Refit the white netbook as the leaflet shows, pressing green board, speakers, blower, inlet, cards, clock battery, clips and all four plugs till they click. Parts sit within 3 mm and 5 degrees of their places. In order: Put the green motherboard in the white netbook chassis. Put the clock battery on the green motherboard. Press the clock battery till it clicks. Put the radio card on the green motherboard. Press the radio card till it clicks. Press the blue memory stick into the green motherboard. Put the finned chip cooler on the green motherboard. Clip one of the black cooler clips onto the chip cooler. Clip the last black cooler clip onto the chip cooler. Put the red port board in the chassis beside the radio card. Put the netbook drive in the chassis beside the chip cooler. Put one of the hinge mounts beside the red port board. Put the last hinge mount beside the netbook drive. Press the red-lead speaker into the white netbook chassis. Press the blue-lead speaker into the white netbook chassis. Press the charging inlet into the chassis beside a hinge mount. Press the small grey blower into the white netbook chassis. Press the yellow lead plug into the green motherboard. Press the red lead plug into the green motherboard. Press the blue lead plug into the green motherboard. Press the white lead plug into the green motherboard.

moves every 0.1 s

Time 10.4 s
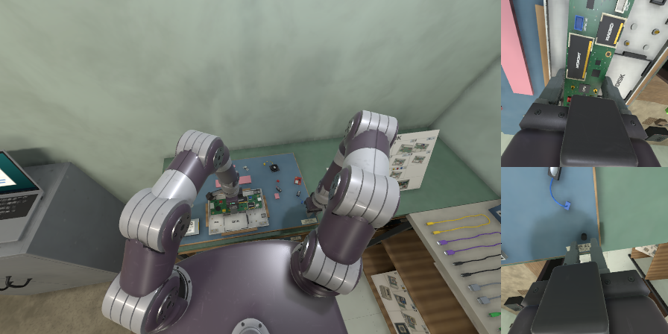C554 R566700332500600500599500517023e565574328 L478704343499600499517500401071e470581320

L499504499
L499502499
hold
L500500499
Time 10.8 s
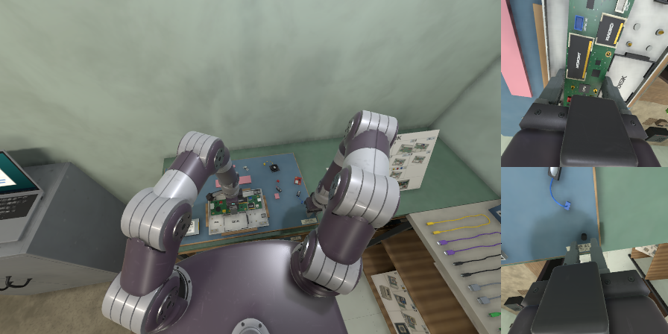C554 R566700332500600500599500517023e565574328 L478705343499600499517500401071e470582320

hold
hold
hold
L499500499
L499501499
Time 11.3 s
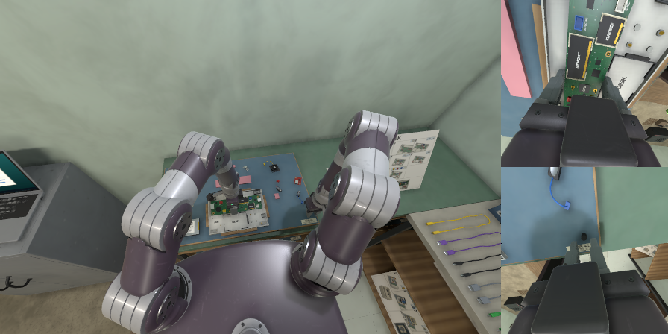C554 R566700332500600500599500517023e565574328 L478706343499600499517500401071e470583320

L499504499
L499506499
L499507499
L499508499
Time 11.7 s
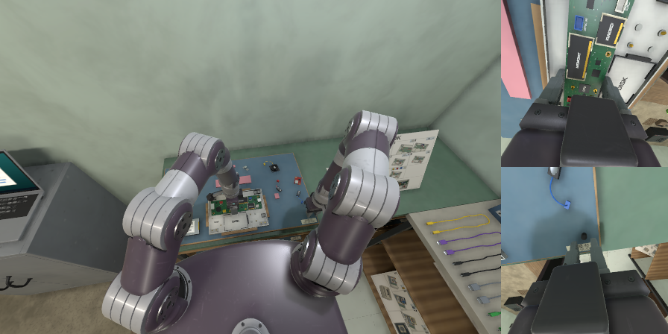C554 R566701333500600500599500517023e565574329 L478706344499600499517499401071e470584321

hold
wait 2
L499503499
L499500499
L499499499
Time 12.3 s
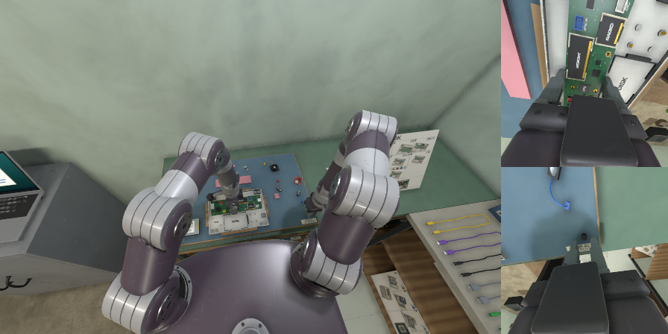C554 R566700332500600500599500517023e564574329 L478706343499600499517499401071e470584321

L499499499501500500510
L499499499501500500505
hold
hold
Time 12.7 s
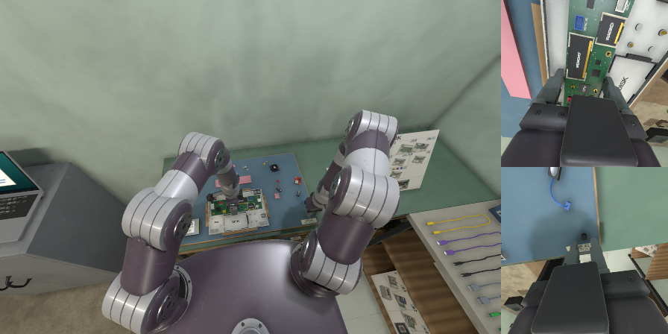C554 R566700332500600500599500517023e565574328 L478706343499600500517500401076e470583320

hold
hold
L499495499
L499489499
L497482499
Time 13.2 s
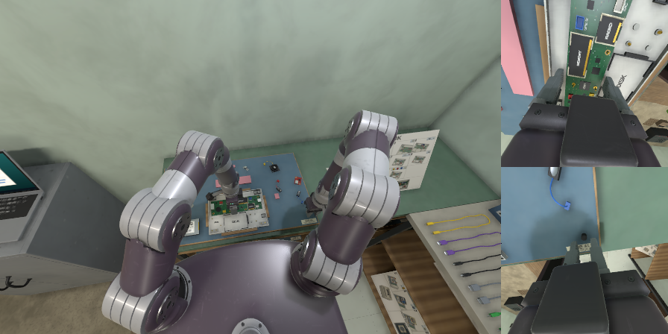C554 R566700332500600500599500517023e565574328 L478703343499600500517500401076e470581319

L492477498
L480481499
L466489499499500500460
L449496499499500500460
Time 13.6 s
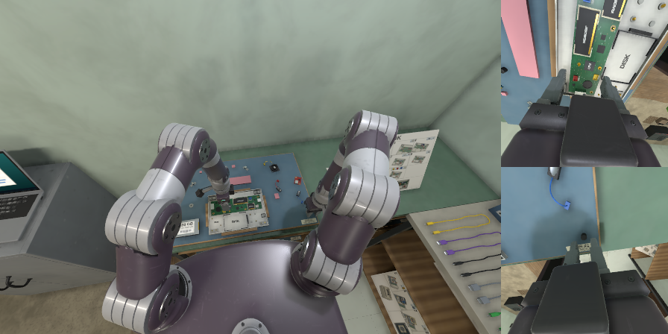C554 R566700332500600500599500517023e564574329 L467696343500600500517500401052e463574318

L438499499500500500465
L433500498
L432500498
L443504498
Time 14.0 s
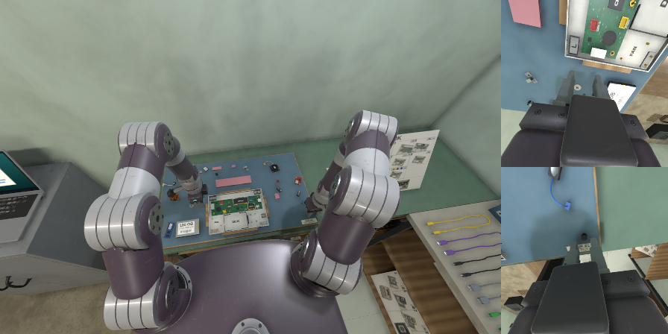C554 R566700332500600500599500517023e565574328 L440697342501600500517500401036e444573319

L454509498499500501500
L471511499
L485510499
L494506499
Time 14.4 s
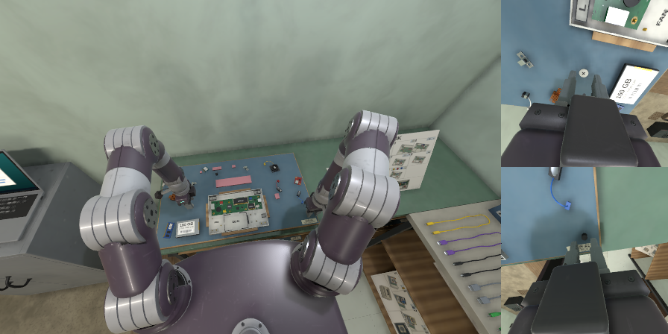C554 R566700332500600500599500517023e565574328 L429701342501600499517499401032e434578320

hold
hold
hold
L500500499
hold
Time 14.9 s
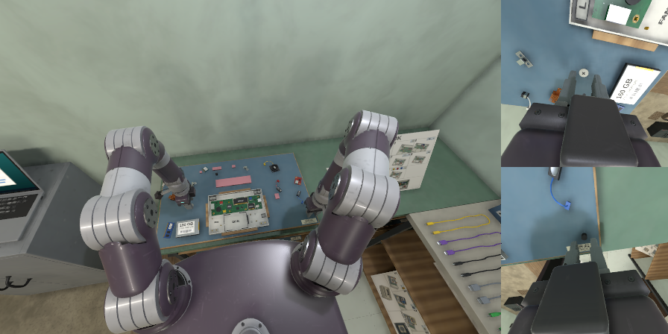C554 R566700332500600500599500517023e565574328 L429701342500600499517499401032e433578320

hold
hold
L500503499
L500507499
L499510499
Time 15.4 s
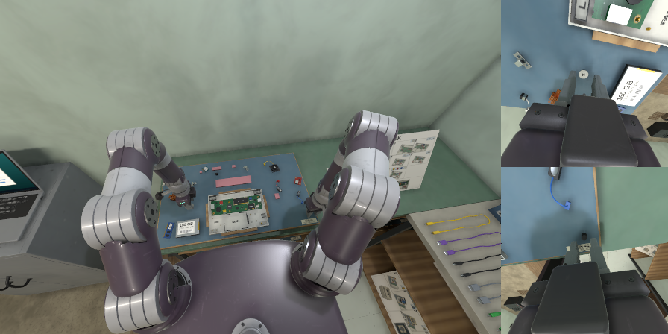C554 R566700332500600500599500517023e565574328 L429703342500600499517499401032e433580321

L499510500
L500509500
L500506499
L500503499
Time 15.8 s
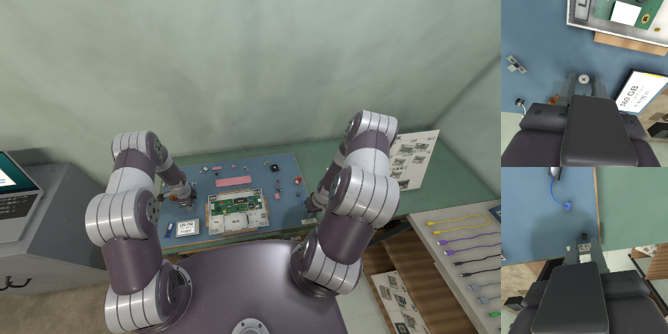C554 R566700332500600500599500517023e565574328 L429707342500600499517499401032e433584322

hold
hold
hold
L500500499500500500476
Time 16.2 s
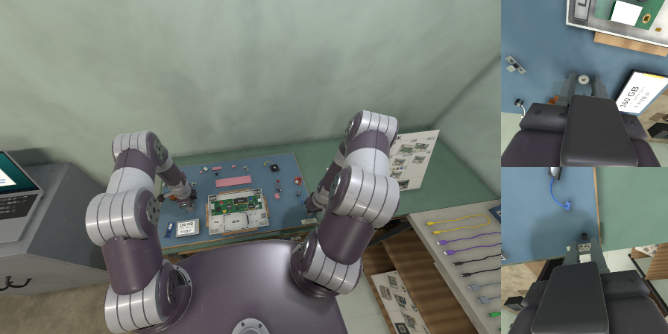C554 R566700332500600500599500517023e565574328 L429707342500600499517499401031e433584322

hold
hold
hold
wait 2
L500495499
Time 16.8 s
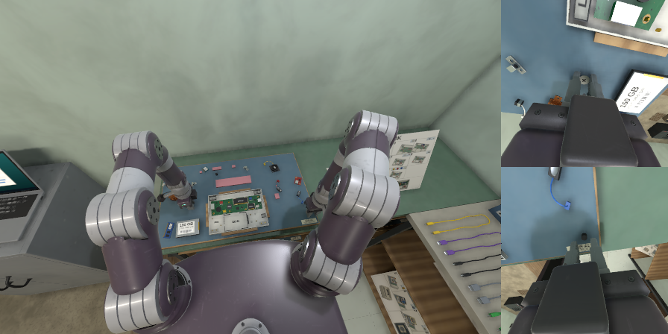C554 R566700332500600500599500517023e565574328 L429707342500600499517499401018e433584322

L502489499
L510480498
L521475496
L537478493
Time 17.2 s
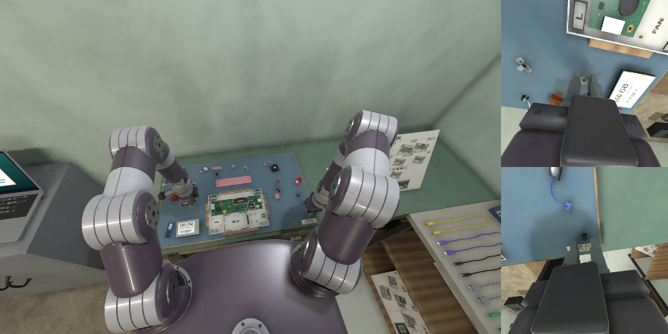C554 R566700332500600500599500517023e565574328 L434700342500600499517499401018e437577320

L551485491
L555496491
L550505491
L537512493
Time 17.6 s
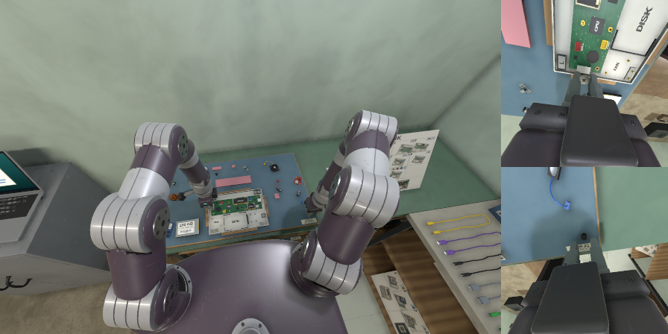C554 R566700332500600500599500517023e564574329 L453697339499600499517499401018e453574319

L522514495
L510511497
L503506498
hold
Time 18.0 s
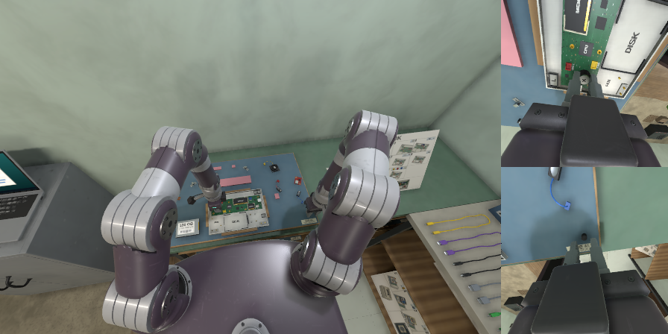C554 R566700332500600500599500517023e565574328 L461702337500600499517499401018e458578320

hold
hold
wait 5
L499500499
L499502499
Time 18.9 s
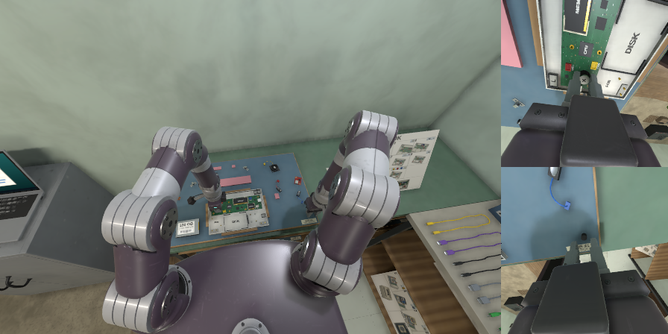C554 R566700332500600500599500517023e565574328 L461703337500600499517499401018e458578320

L499505499
L499505499
L499504499
hold
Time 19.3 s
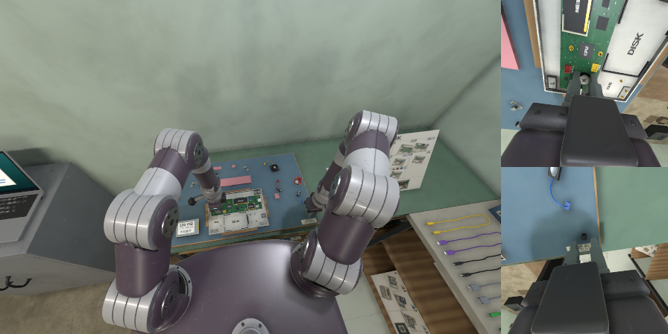C554 R566700332500600500599500517023e565574328 L461705337500600499517499401018e458580321

L499500499
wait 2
L500500499500500500510
L500500499500500500505
hold
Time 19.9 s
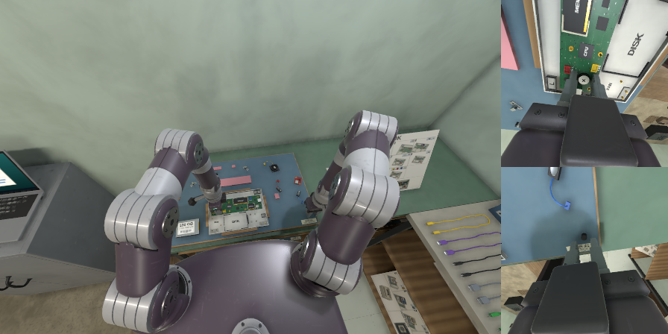C554 R566700332500600500599500517023e565574328 L461705338500600499517499401028e458580321

L499499499
hold
hold
L499498499
L499496499
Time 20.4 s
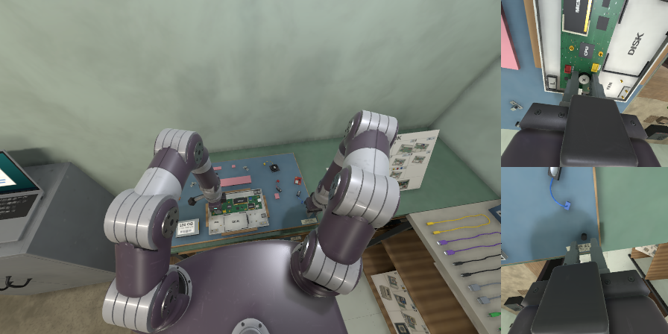C554 R566700332500600500599500517023e565574328 L461705338500600499517499401023e458580321

L500496499
L500497499
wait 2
L499499499
hold
L500499499
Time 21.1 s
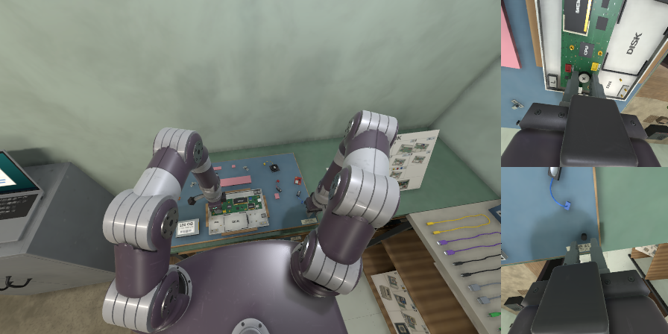C554 R566700332500600500599500517023e565574328 L461704338500600499517499401023e458579320

L500499499500500500477
L500500499
L499502499
L499504499
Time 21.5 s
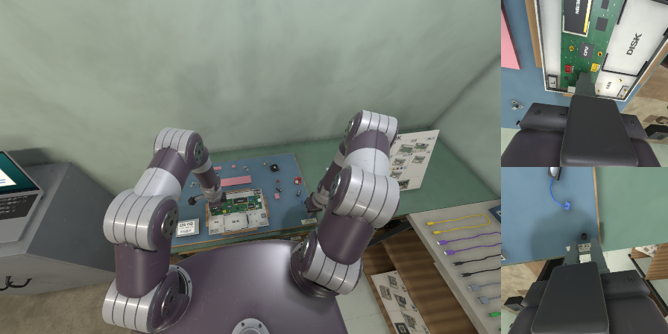C554 R566700332500600500599500517023e565574328 L461704338500600499517499401000e458580321

L499506499
L499507499
L499508499
hold
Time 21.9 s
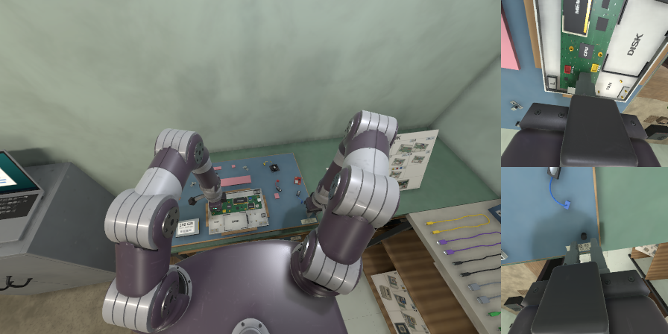C554 R566701333500600500599500517023e564574329 L461705338499600499517499401000e458580322

L499507499
L499504499
L499502499
L499499499
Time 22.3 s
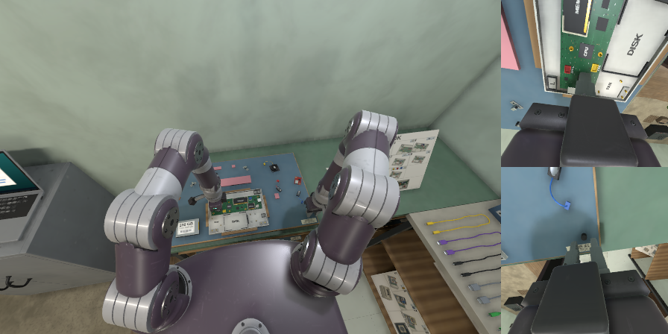C554 R566700332500600500599500517023e564574329 L461705338500600499517499401000e458580321

L499497499
L499496499
hold
hold
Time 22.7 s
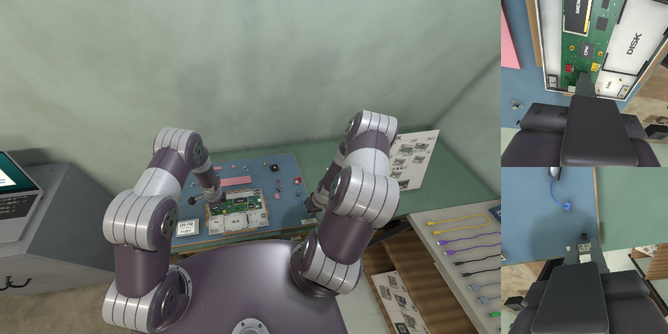C554 R566700332500600500599500517023e565574328 L461704338500600499517499401000e458579320

hold
L499495499
L499490500
L497484506501498500500
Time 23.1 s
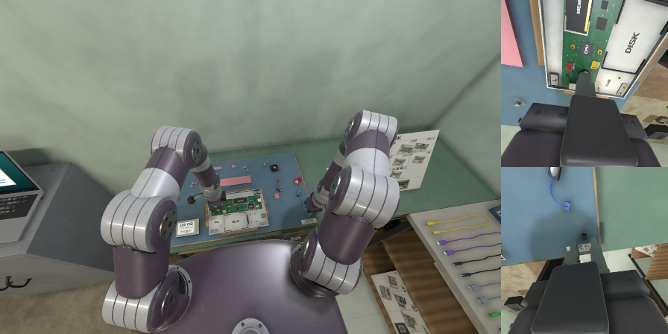C554 R566700332500600500599500517023e565574328 L461701338500600499517499401000e458577319

L493482514501495499540
L487487528501491499540
L482494542500487499539
L477498553501483499500
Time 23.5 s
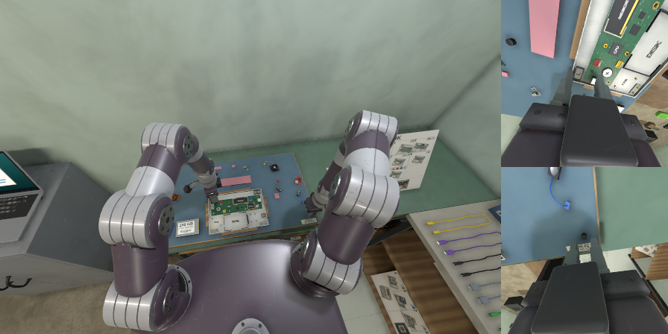C554 R566700332500600500599500517023e565574329 L455697353501600500532499405042e453576321

L474499560501481499500
L473499563501480499500
L473499563502480499500
L475501558502481499500
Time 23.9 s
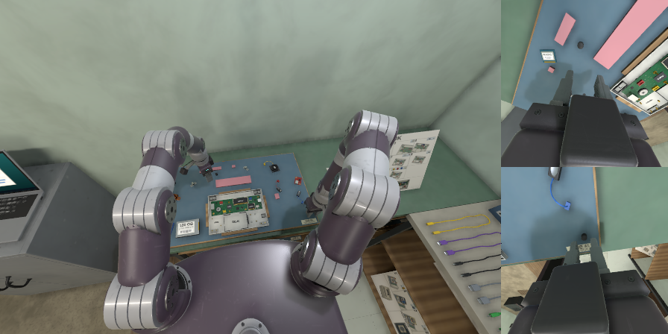C554 R566700332500600500599500517023e565574328 L444696380503600501559499419042e445588328

L478504552502483499500
L483508538502488499500
L489511525502492500500
L495509512502496500500
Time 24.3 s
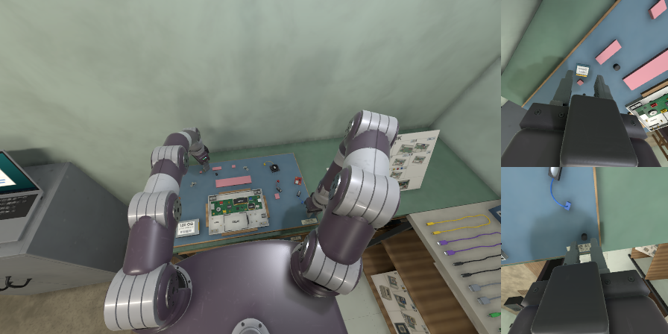C554 R566700332500600500599500517023e565574328 L438700394504600502571499430042e441607332

L498506503
hold
hold
hold
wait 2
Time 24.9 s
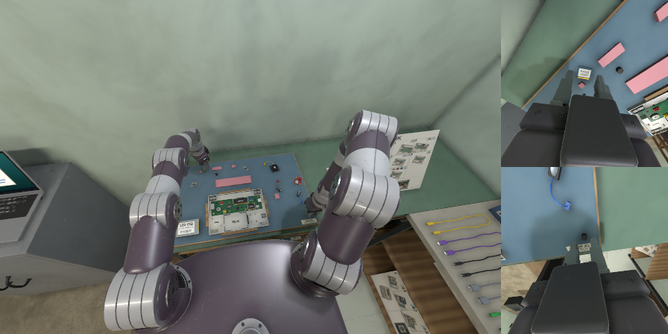C554 R566700332500600500599500517023e565574328 L437701395504600503571500430042e440610333

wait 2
L499499498
L499500497500501501500
L498503497499501501500
L499507497499501500500
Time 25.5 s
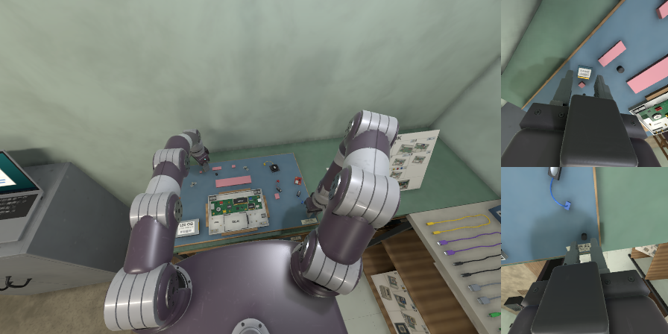C554 R566700332500600500599500517023e565574328 L437703394503600502571500429042e441611333

L499509498
L499510498
L499509498
L500507498
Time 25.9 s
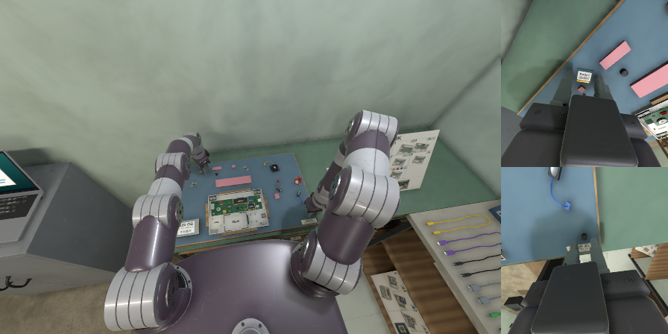C554 R566700332500600500599500517023e565574328 L437707394503600502570499429042e440615332

L500503499
hold
hold
L499499499500500500474
hold
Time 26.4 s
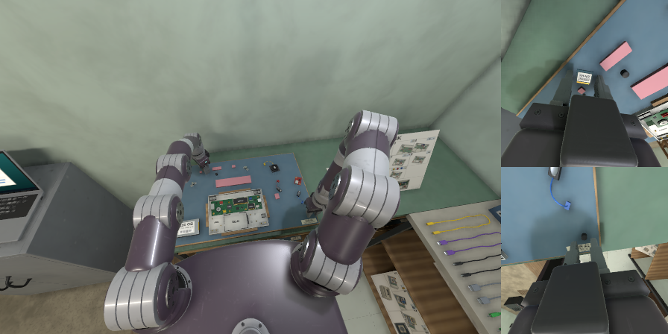C554 R566700332500600500599500517023e565574328 L437708394503600502570499429042e440617332

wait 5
L500500498
hold
L501500497
hold
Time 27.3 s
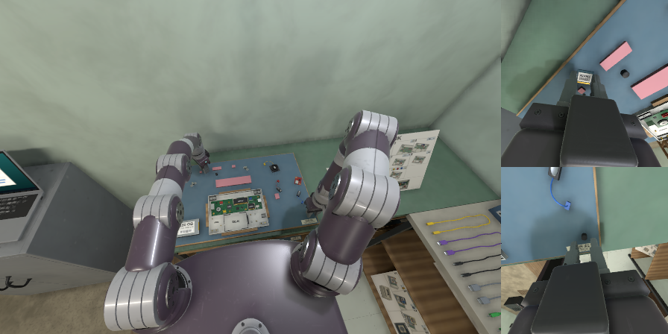C554 R566700332500600500599500517023e565574328 L437708394503600502570500429029e441616332

L500500498
hold
L500499498
L500495498
L500489498
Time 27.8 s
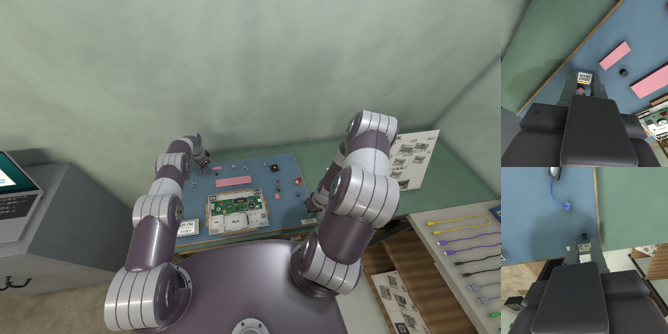C554 R566700332500600500599500517023e565574328 L437706394503600502570499429029e441615332

L503479496500498500500
L508474491500496500500
L518477482500492500500
L530483473500487500500
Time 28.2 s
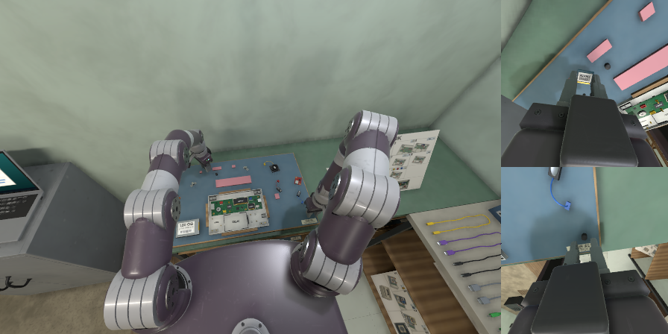C554 R566700332500600500599500517023e565574328 L443697389502600503577500436029e443601332

L540491463499482500500
L548497457499479500500
L551499454499478500500
L552499453499477499500
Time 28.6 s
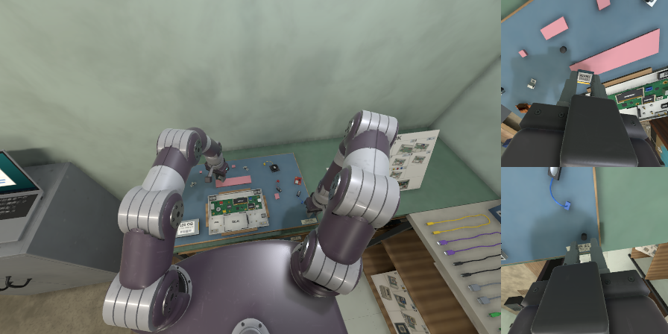C554 R566700332500600500599500517023e565574328 L461696373500600504591501459029e456586326

L552499453499477499500
L552500453499476499500
L552500453499477499500
L550501455499478499500
